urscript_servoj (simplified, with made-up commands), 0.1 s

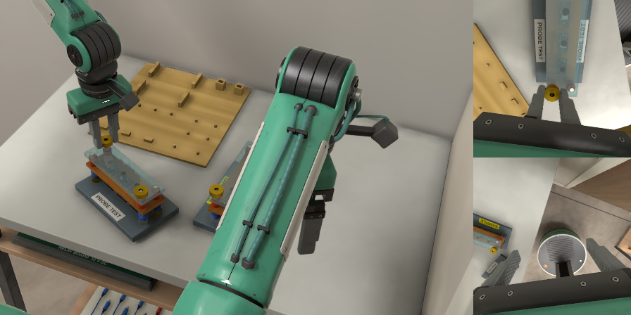R joints 49 5 -50 89 43 -115 58, 578 10 301, 0 0 -100, 0 -100 0, 110. L joints 14 78 -63 121 49 -58 -12, 312 407 107, 0 0 -100, -90 -44 0, 24. Torso joints 856. Base. Camera 384 -530 917, 14 72 -68, 99 -15 5
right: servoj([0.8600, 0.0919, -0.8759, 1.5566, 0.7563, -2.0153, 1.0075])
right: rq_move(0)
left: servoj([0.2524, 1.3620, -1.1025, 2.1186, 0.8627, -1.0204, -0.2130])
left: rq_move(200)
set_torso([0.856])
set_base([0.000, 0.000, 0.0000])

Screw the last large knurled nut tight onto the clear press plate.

left: servoj([0.2873, 1.3622, -1.1460, 2.1212, 0.8406, -1.0230, -0.6834])
left: rq_move(215)
set_base([0.000, 0.000, -0.0003])
